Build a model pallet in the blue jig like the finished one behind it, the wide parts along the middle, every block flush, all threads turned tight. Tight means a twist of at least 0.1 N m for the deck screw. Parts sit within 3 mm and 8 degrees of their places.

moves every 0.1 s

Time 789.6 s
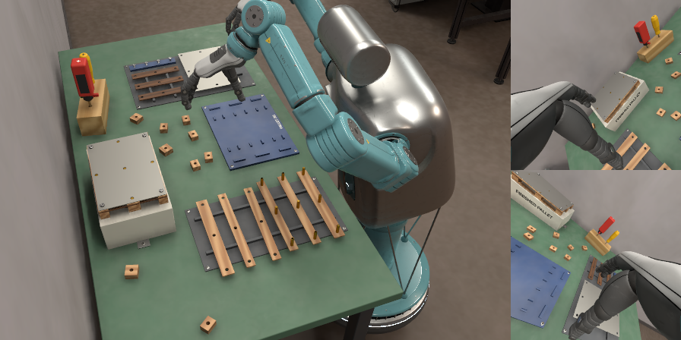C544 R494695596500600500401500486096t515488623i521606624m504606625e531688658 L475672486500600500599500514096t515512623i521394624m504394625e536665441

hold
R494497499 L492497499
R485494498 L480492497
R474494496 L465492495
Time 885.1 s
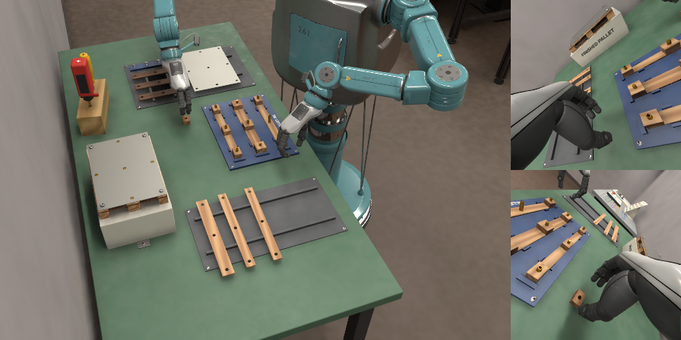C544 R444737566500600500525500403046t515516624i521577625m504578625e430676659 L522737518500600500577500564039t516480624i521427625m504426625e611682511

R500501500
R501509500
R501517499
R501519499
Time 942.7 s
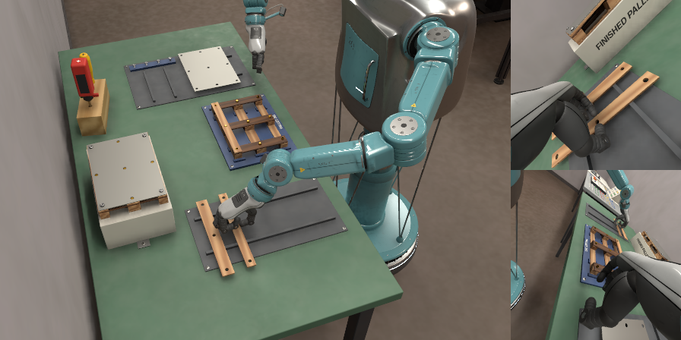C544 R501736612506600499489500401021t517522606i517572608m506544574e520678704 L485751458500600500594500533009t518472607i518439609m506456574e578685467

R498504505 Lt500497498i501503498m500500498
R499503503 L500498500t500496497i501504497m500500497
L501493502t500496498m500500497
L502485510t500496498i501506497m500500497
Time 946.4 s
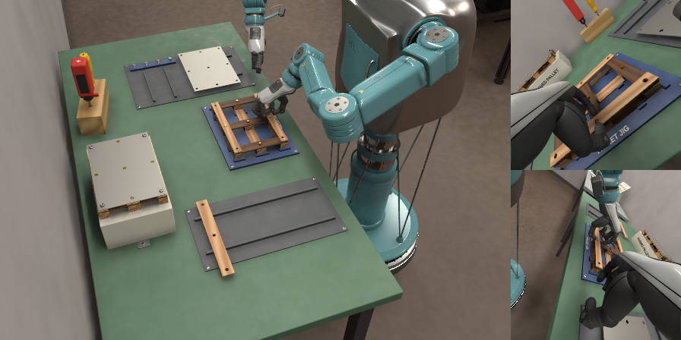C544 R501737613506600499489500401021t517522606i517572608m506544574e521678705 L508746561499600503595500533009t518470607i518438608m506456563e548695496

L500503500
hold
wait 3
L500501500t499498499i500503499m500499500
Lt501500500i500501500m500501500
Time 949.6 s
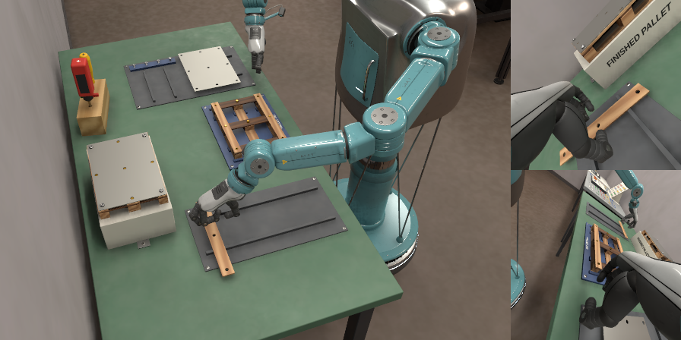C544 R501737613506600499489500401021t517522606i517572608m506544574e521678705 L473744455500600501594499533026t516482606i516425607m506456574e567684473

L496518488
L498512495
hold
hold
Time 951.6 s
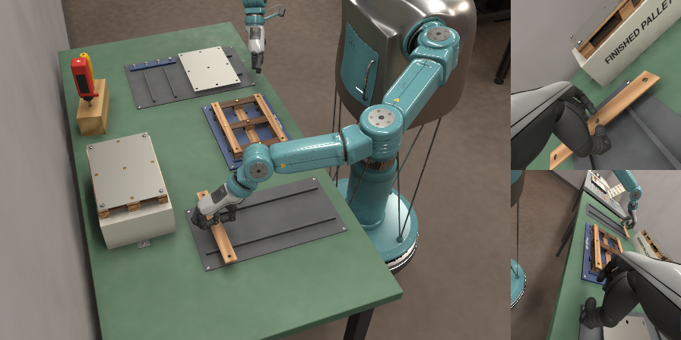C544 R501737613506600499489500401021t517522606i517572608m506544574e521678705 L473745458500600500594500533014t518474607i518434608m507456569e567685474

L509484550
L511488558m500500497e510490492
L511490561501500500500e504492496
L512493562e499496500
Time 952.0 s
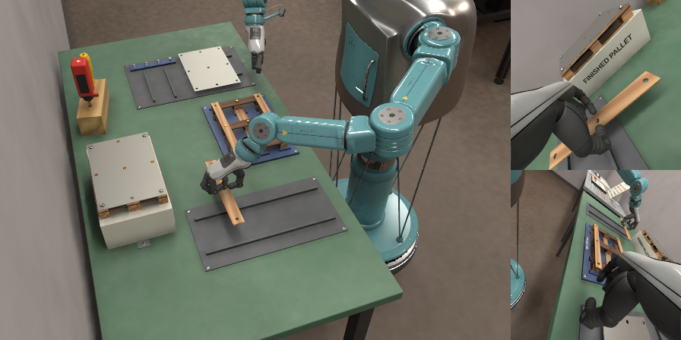C544 R501737613506600499489500401021t517522606i517572608m506544574e521678705 L478740482500600500594500533014t518474607i518434608m507456566e571682470

L512495563m500500497e494500504
L511495563501501500500e489501507
L511496563e485501510
L512496562m500499498e482503513
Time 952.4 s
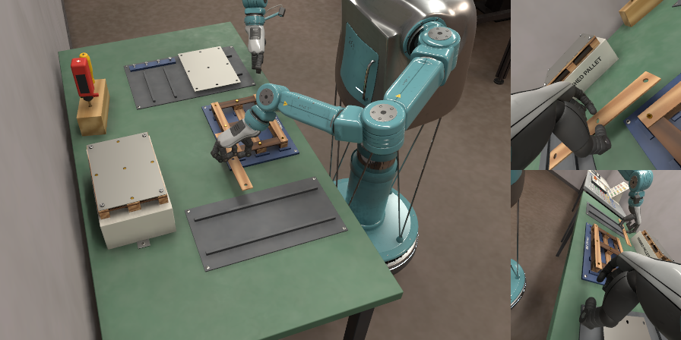C544 R501737613506600499489500401021t517522606i517572608m506544574e521678705 L483738509499600501595501532014t518474607i518434608m507456564e567682472

L512496562501500500500e478502517
L511497563e475503521
L511498562e473503525
L511500560501501499500e473505528
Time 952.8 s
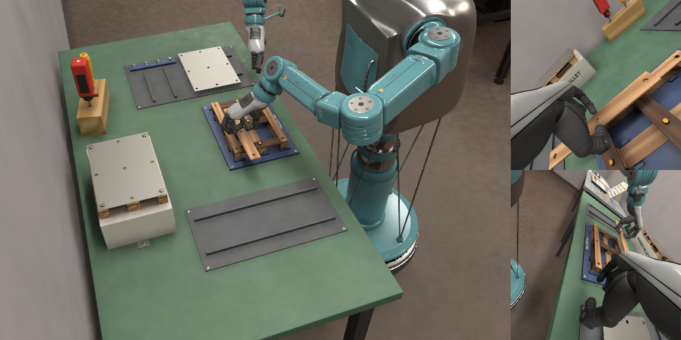C544 R501737613506600499489500401021t517522606i517572608m506544574e521678705 L488737535499600501595501532014t518474607i518434608m507455562e557683481

L511502556e475506530
L509506548e479508529
L507510538e484509525
L504514523e491510516
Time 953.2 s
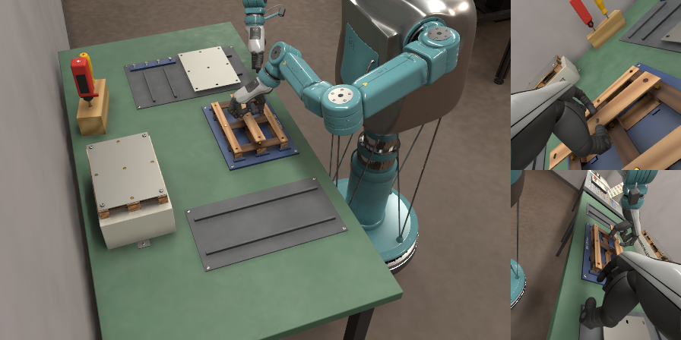C544 R501737613506600499489500401021t517522606i517572608m506544574e521678705 L492740554500600502595500532014t518474607i518434608m507455562e548686493

L502515511e497509508
L501510504e500505503
hold
hold
hold
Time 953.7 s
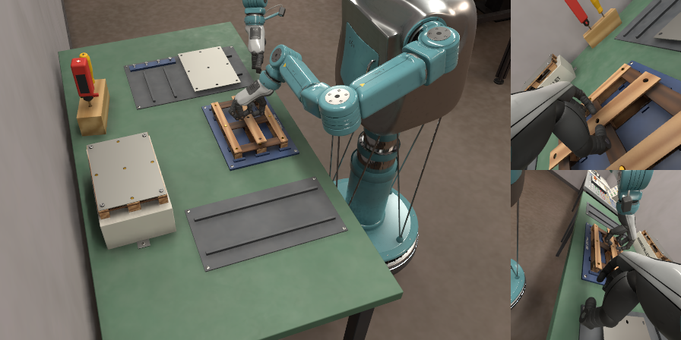C544 R501737613506600499489500401021t517522606i517572608m506544574e521678705 L492743556500600502595500532014t518474607i518434608m507455562e547689496

L499502499502500501500
L499504498
L499504498502499501500
L499504500
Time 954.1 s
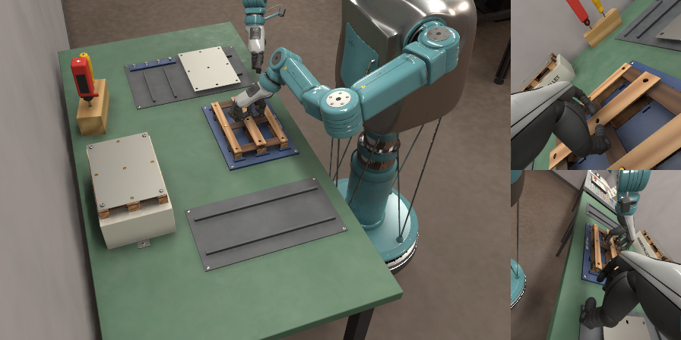C544 R501737613506600499489500401021t517522606i517572608m506544574e521678705 L492745555499600504595500532014t518474607i518434608m507455562e548690495

L500504501
L500504500
hold
hold
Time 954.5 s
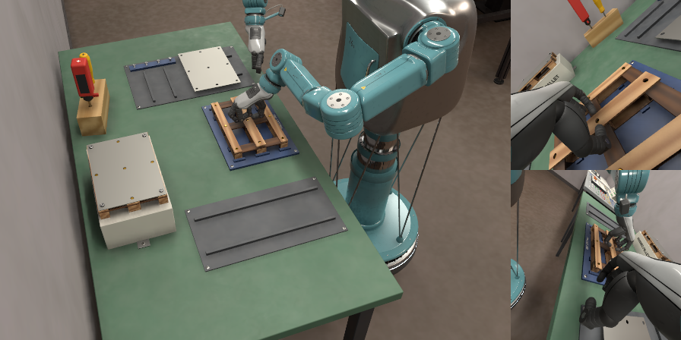C544 R501737613506600499489500401021t517522606i517572608m506544574e521678705 L491745555498600505595500532014t518474606i518434608m507455562e548690495

L501500500500501500500
L502498500
L501499500
L500501500
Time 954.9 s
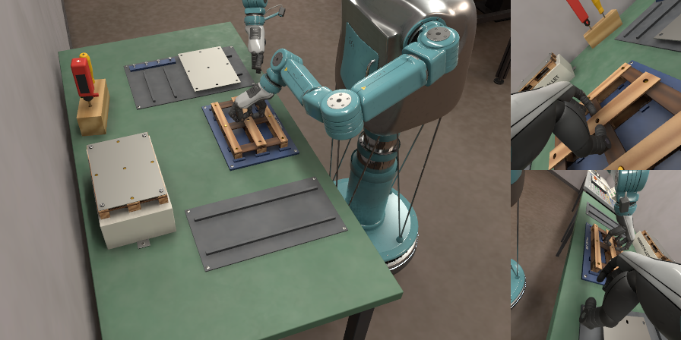C544 R501737613506600499489500401021t517522606i517572608m506544574e521678705 L492745555498600505595500532014t518474607i518434608m507455562e548690494

L500504500
L500504500
hold
L500501500
hold
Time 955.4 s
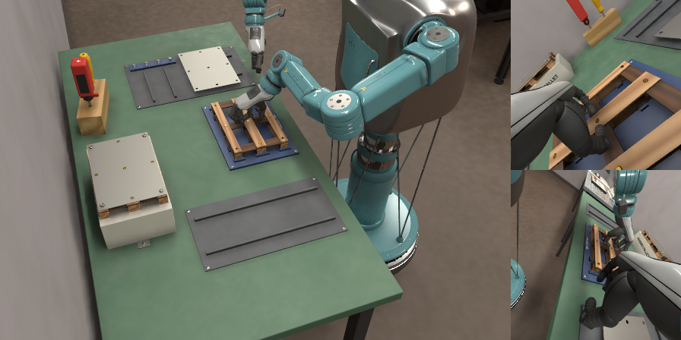C544 R501737613506600499489500401021t517522606i517572608m506544574e521678705 L492746555498600505595500532014t518474607i518434608m507455562e548691494

hold
L500501500
L500502500
L500502500
hold
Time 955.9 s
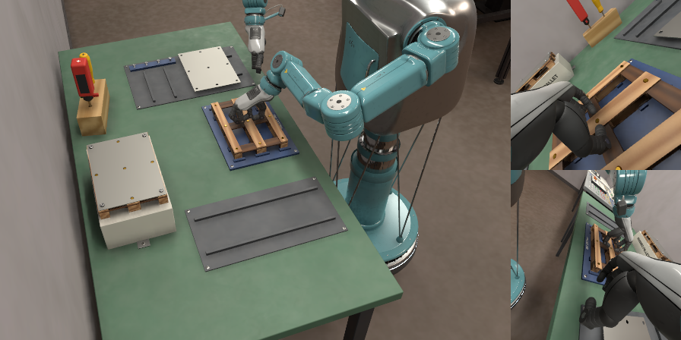C544 R501737613506600499489500401021t517522606i517572608m506544574e521678705 L492747555498600505595501532014t518474607i518434608m507455562e549691494

hold
L500502500500499499500
L500502500500498499500
L501502500500500500500
hold
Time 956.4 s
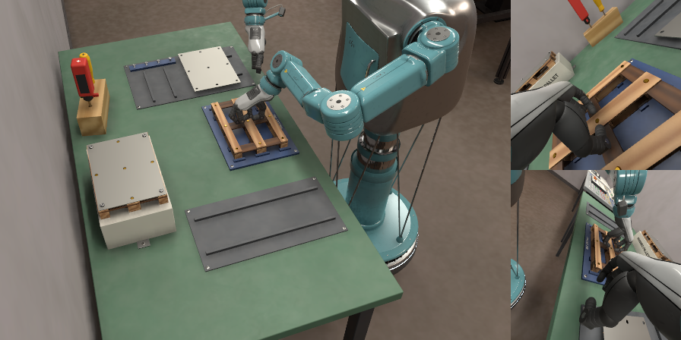C544 R501737613506600499489500401021t517522606i517572608m506544574e521678705 L492747555498600505595501532014t518474607i518434608m507455562e548691495

L500502500500503500500
hold
hold
L500502500500499499500
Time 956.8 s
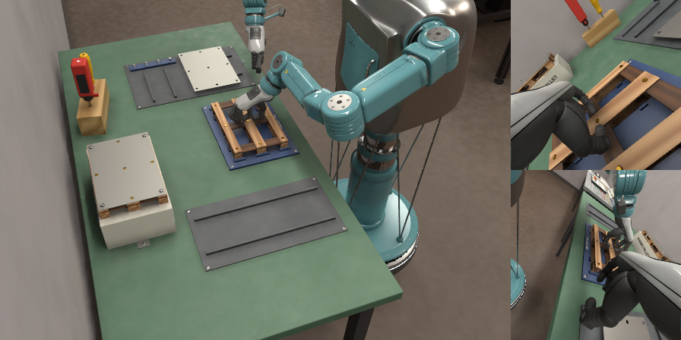C544 R501737613506600499489500401021t517522606i517572608m506544574e521678705 L492747555498600505595501530014t518474607i518434608m507455562e549691494

hold
hold
L501496500
L501491500
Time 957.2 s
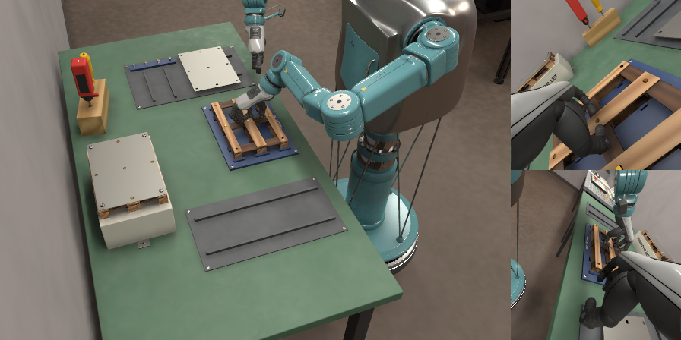C544 R501737613506600499489500401021t517522606i517572608m506544574e521678705 L492746555499600505595500531014t518474607i518434608m507455562e549691494

L500491500
hold
hold
hold
L499500500500500501500t499498499i501507497
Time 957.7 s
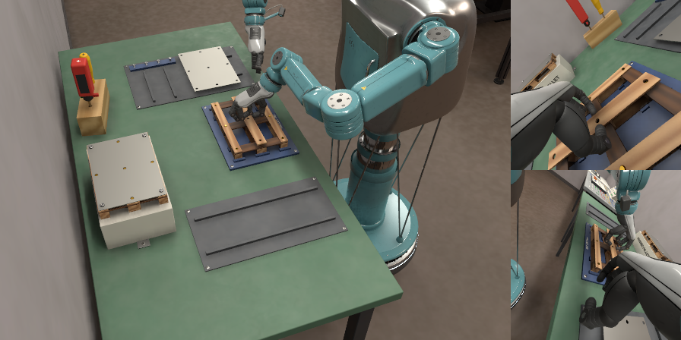C544 R501737613506600499489500401021t517522606i517572608m506544574e521678705 L492744555498600505595500531014t518474607i518434608m507455562e548690494

L499501500501500501500
L499503500
L499504500
L500504500
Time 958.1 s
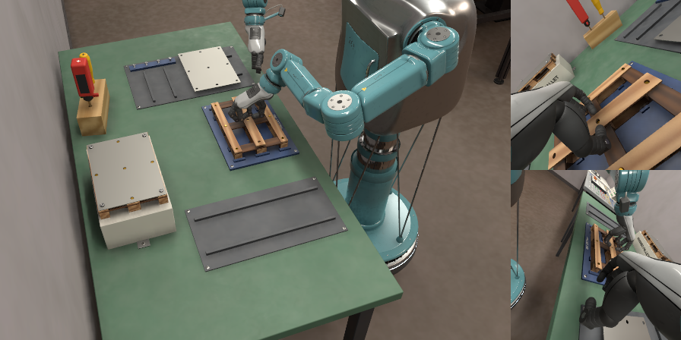C544 R501737613506600499489500401021t517522606i517572608m506544574e521678705 L492745555498600506595500531014t518474607i518435608m507455562e549691494

L500504500
hold
hold
L499502500500499500500e498498501
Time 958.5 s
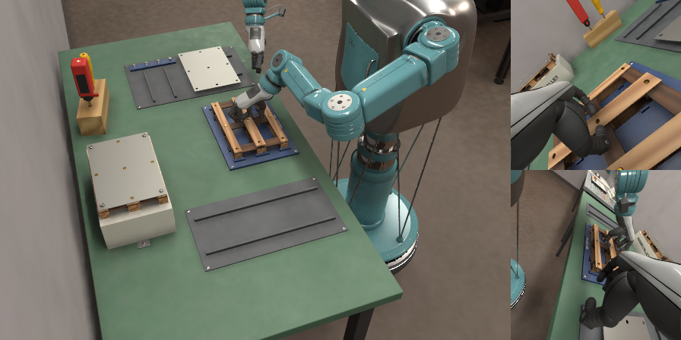C544 R501737613506600499489500401021t517522606i517572608m506544574e521678705 L492745555497600506595501531015t518474607i518435608m507455562e549691494

L499502499500498500500
L499502498500499500500
L501502498
L502502499500502500500
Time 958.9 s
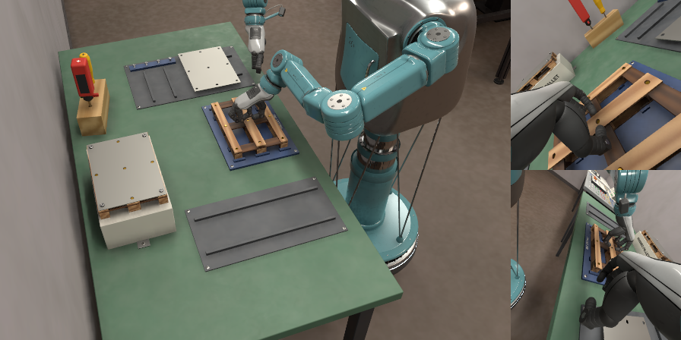C544 R501737613506600499489500401021t517522606i517572608m506544574e521678705 L492746555497600506595501532015t518474608i518435608m507455562e549691494

L502502500
L501500502
L500500503500499500500
L499500503500498500500
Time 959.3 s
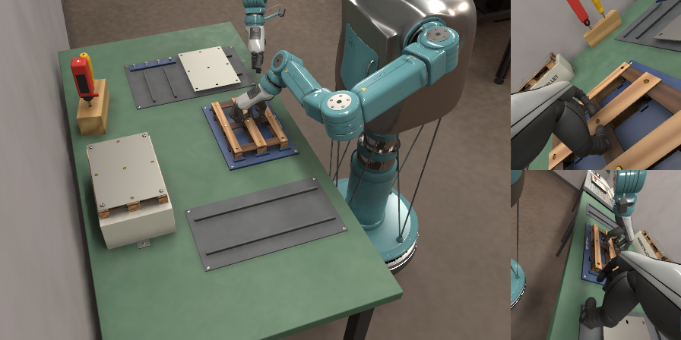C544 R501737613506600499489500401021t517522606i517572608m506544574e521678705 L492746555497600506595501532015t518474608i518435608m507455562e549691494

L498500501
L497500500500501500500
L498500499500503500500
L499500498
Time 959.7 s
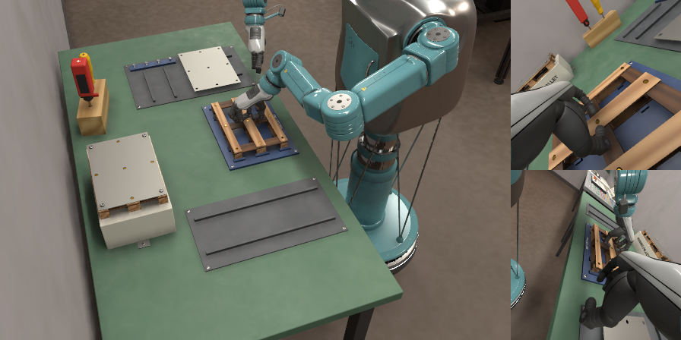C544 R501737613506600499489500401021t517522606i517572608m506544574e521678705 L491746555497600506595501530015t517474608i518435608m507455562e549691494

L501500497500500500500t499496498i500506498
L502500498500498500500
L503500500500497500500
L502500503500499500500
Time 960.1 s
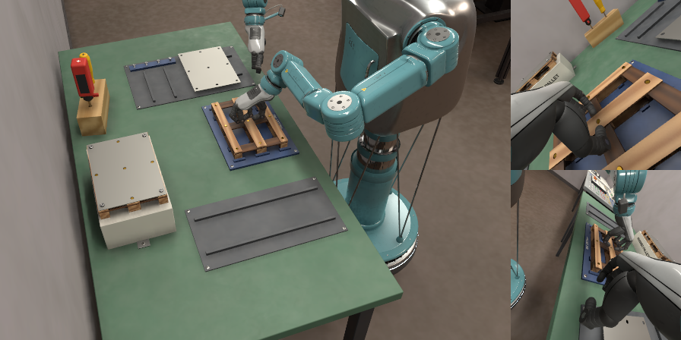C544 R501737613506600499489500401021t517522606i517572608m506544574e521678705 L492746555497600506594501533015t517474608i517435608m507455562e549691494

L500500503500501500500
L499501502
L499501500
hold
hold
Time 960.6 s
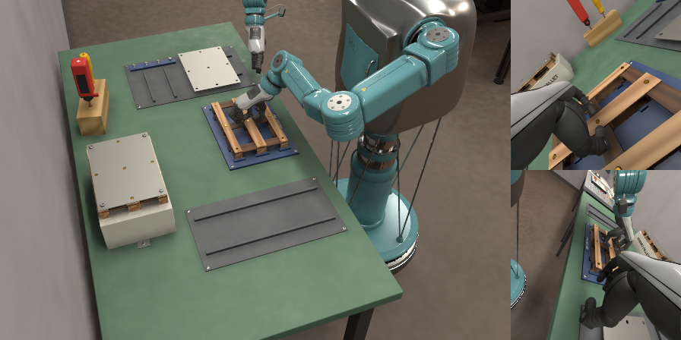C544 R501737613506600499489500401021t517522606i517572608m506544574e521678705 L492746555497600506595501532015t516474608i517435608m507455562e549691494

L500501499
L500502499
L500502500
hold
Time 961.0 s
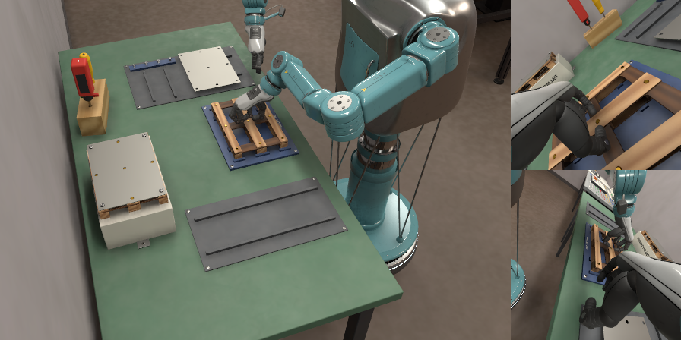C544 R501737613506600499489500401021t517522606i517572608m506544574e521678705 L492746555497600506595501532015t516474608i517435608m507455562e549692494

hold
R495493505500503500500 L500502500t500498499i500503499
R488486511500506500500 Lt500500501i500501500
R480485519500510500500 L500502500t500501500i500499500
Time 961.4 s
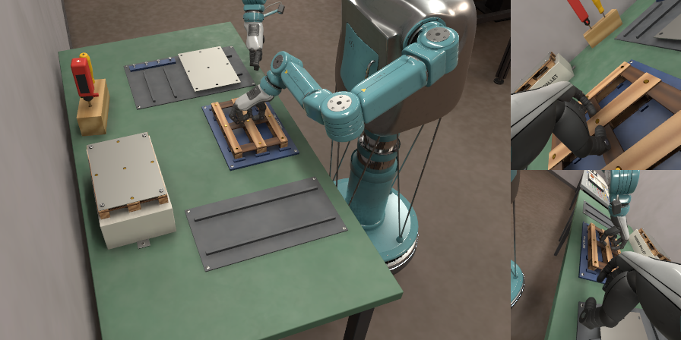C544 R499734615506600499485500401021t517522606i517572608m506544574e523677706 L492747555497600506595501532015t517474608i517435609m507455562e549692494

R473489526500513500500 Lt500502500i500498500
R468493531500517500500 L500501500t500503500i500497500
R465496534500521500500 L499497501t499504500i499496500
R464498535500523500500 L496489508t499506501i499494500m500501504
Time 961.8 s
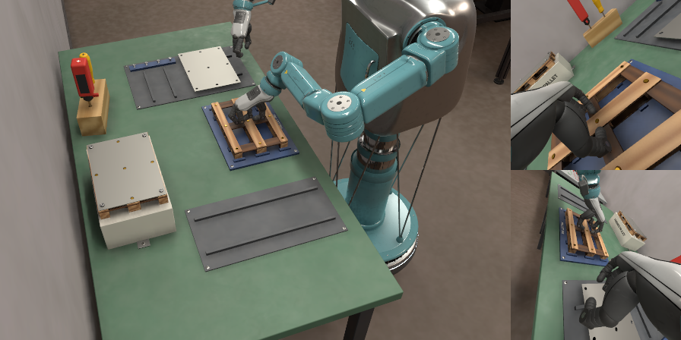C544 R486731627506600497461500408021t517522606i517572608m506544574e530675711 L492747555497600506595501532019t516477608i517432609m507455562e549692494

R464500535500523500500 L491482518t500503499i499496499m500502507e487489516
R465502535501523501500 L483482533t501500499i500498499m500502508e480489532
R466504534501521501500 L476485545500499500500m500500506e476492546
R469506530500517500500 L474489550m500499505e478495553
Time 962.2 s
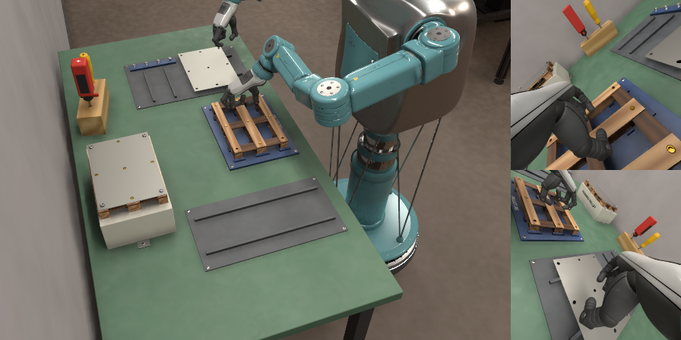C544 R471731642505600496434500425021t517522606i517572608m506544574e534674714 L485740568498600506595500532022t516479607i517428608m507457571e541688506

R474509526500514500500 L476493548500499500500t500499500e483496552
R481512519500510501500 L479494540e489496545
R488514512500507501500 L484496531e493497536
R494510506 L491498517
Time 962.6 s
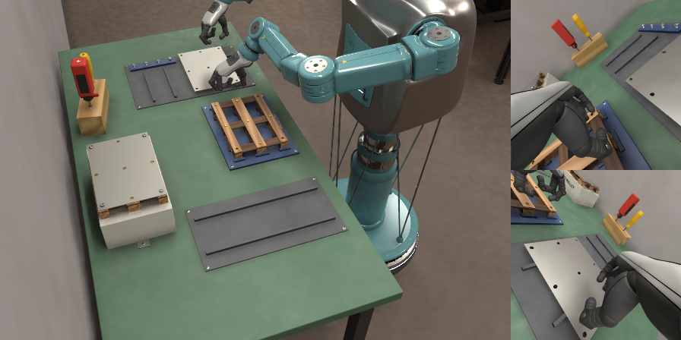C544 R463736651504600494423500437021t517522606i517572608m506544574e534675714 L476737585498600506594500533022t517479607i517428608m507456574e536686526

R498504502501501500500 L497500506
hold
hold
hold
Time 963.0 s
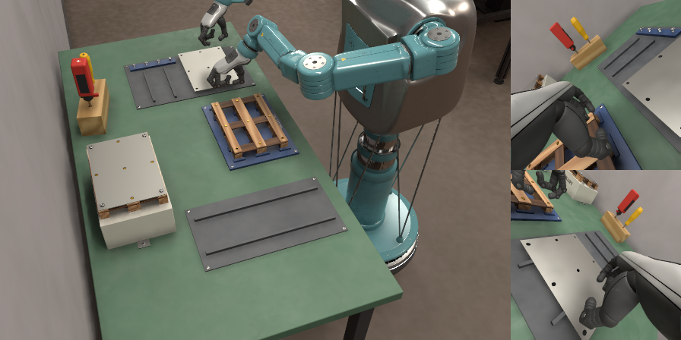C544 R462737651504600495422500438021t517522606i517572608m506544574e533675714 L476737587497600506594500533022t517479607i517428608m507456574e536686527

Lt501501504i499496506
Lt501510513i498486515
Lt501522517i498474516
Lt500529511i500473508
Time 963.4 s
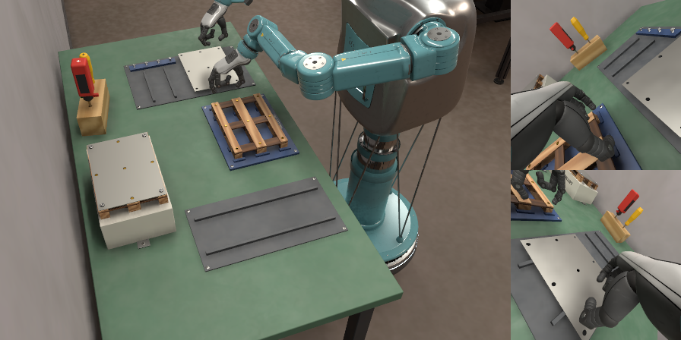C544 R462737651504600495422500437021t517522606i517572608m506544574e533675714 L476737587497600506594500533048t518494623i514406625m507456574e536686527

Lt500523503i501483501
Lt498513499i501493499
hold
Lt498502500
hold
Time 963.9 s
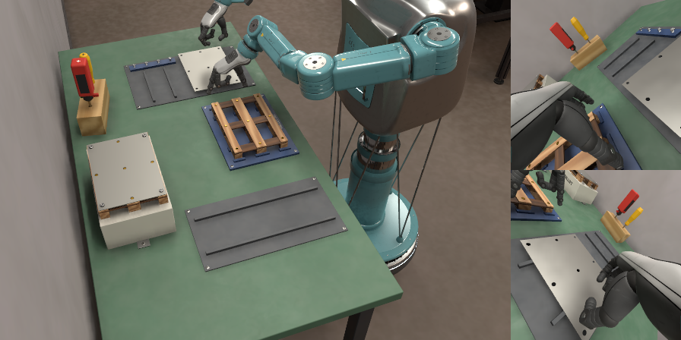C544 R462737651504600495422500437021t517522606i517572608m506544574e533675714 L476737587497600506594500533072t516512623i515394624m507456574e536686527

Rt500498504i499503506
Rt501490513i498513514
Rt501478517i498525516
Rt500471512i499528509
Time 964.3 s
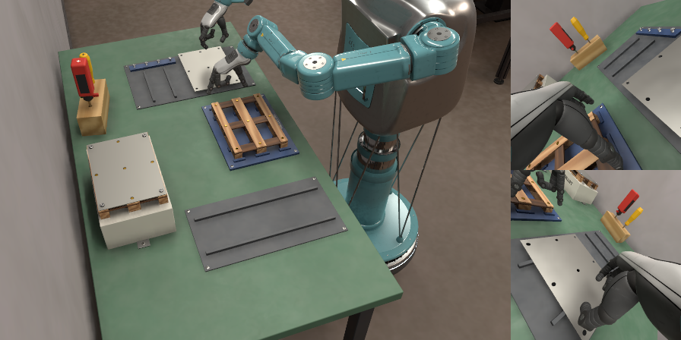C544 R462737651504600495422500437039t518512619i515587622m506544574e533675714 L476737587497600506594500533072t515512623i515394624m507456574e536686527

Rt500476504
Rt498487499i501508499
Rt498495499
hold
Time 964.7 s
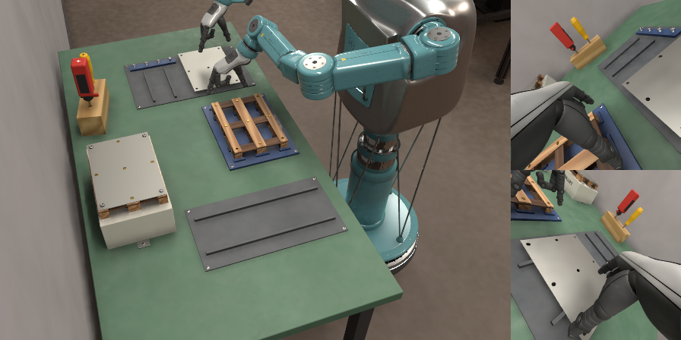C544 R462737651504600495422500437072t516488623i515606623m506544574e533675714 L476737587497600506594500533072t515512623i515394624m507456574e536686527

hold
R495501505497502498500t499504501i500497501 L498502504505500502500t500496501i500502501
R490502510494504496500t500509502i500492502 L495504508510500504500t500490502i500508502
R486504513491505494500t500513501i500489501 L494505509513500505500t500487501i500511501
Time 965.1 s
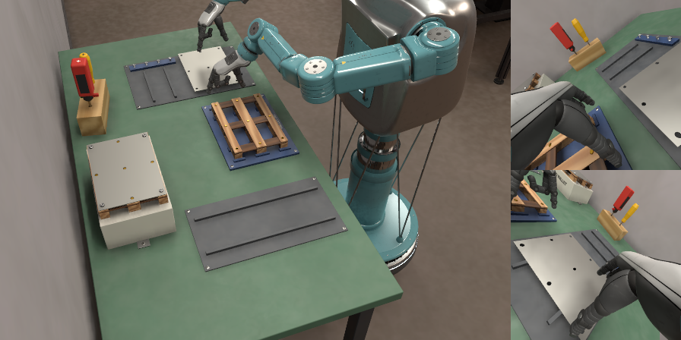C544 R460738654507599489420500440064t515493624i515600625m506544574e533675714 L474738589494599515594501533064t515507624i515400625m507456574e536688526

R486504514489506492500t500512501i500487501 L495504509514500505500t500488501i500512501
R487504514488507492500i500488500 L496504508515500505500t500492500i500511500
R488503513488507492500i500495500 L496504507515500505500i500505500
R489504512488507493500t500502498i500496500 L496505507515500506500t500498498i500504500
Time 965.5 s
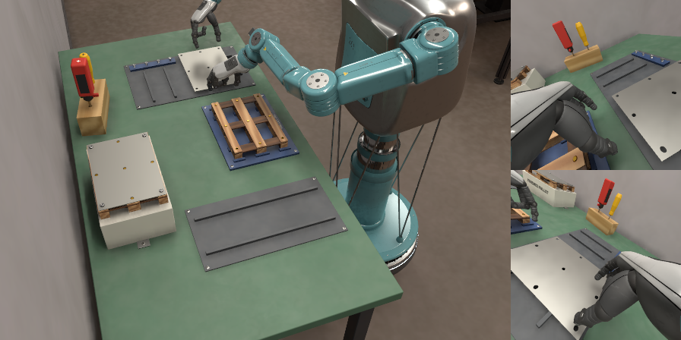C544 R454739659517594471414500448047t516504625i515588625m506544574e531677712 L472740593487592536594501533047t515496625i515412626m507456574e539694521

R489504512488507493500t500497499 L496505508515500506500t500503500e508515489
R489504512487508493500t500501500i500493500m500500499 L496506507515500506500t500498500i500507500m500500499
R488504512487508494500i500499500m499500500 L496507508515500505500t500497500i500502500m500500501
R488506513487507494500t500504500m500500501 L495508508514500505500t500498500
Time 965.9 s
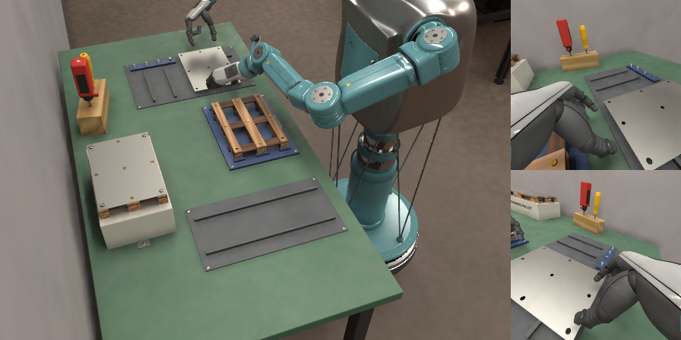C544 R450741663521585452409499458044t516504625i515584626m506544574e528679710 L470742598480581555594501533043t515494625i515416626m507456574e542702518

R488507514487507494500i500502500m500500501 L495508508512500505500t500497500
R489507512489506496500 L497509506508500503500t500499500i500502500
R491508510491505497500t500499500i500498500m500500499 L499509503505500502500t500495500i500507500m500500497
R494509507494503498500t500503500i500494500m500500498 L500506501t500499500i500499500m500501500
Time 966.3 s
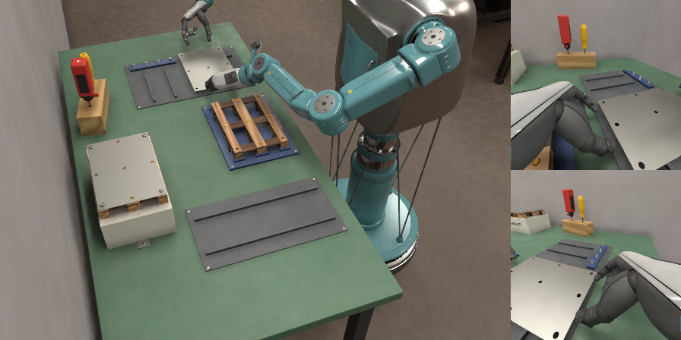C544 R445743668522575438406499466042t516506625i515584626m506544574e524684707 L469745600477574563594501533039t515491625i515419626m507456573e545708518

R497509503t500499500i500499500m500500499
R499506501t500504500i500497500 Lm500500501
Rt500501500i500504500m500500501
hold
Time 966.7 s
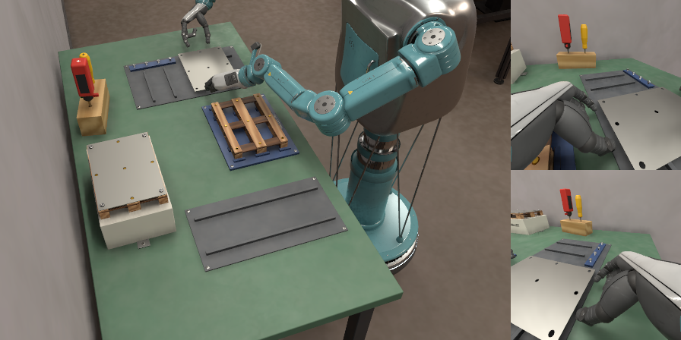C544 R445745668522574437406499466039t516509625i515583626m506544574e523686705 L469745600477574563594501533042t515492625i515415626m507456574e546708518

hold
R501504498 L499504502
R501508497 L498508505
R501509496 L498509506
